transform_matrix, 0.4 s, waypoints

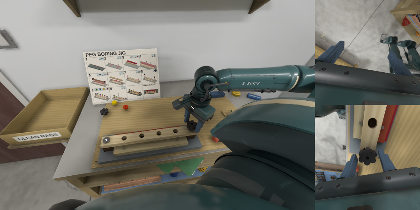R 270 -348 107, 0 0 -100, 100 -6 0, 52. L 271 514 289, 0 0 -100, 0 -100 0, 110. Base. Head -36 42. Camera 97 -49 496, 60 -44 -67, -59 -81 0
right matrix: 0.064 0.998 -0.002 0.270 0.998 -0.064 0.001 -0.348 0.001 -0.002 -1.000 0.107; gripper: 0.052
left matrix: 1.000 0.000 0.000 0.271 0.000 -1.000 0.000 0.514 0.000 0.000 -1.000 0.289; gripper: 0.110
base: 0.000 0.000 0.000
head: -0.626 0.731

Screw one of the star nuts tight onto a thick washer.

right matrix: -0.750 0.661 -0.002 0.270 0.661 0.750 -0.001 -0.348 0.001 -0.002 -1.000 0.107
